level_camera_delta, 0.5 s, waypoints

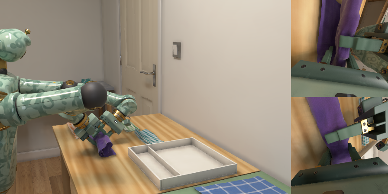R -196 472 1286, 55 75 36, 70 -65 30, 50. L -217 478 1324, -64 67 -38, -61 -74 -27, 40. Base. Camera 521, 0 21 98, 100 1 0

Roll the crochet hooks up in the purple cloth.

R495505498500500500495 L518478517504500491503 B500500500
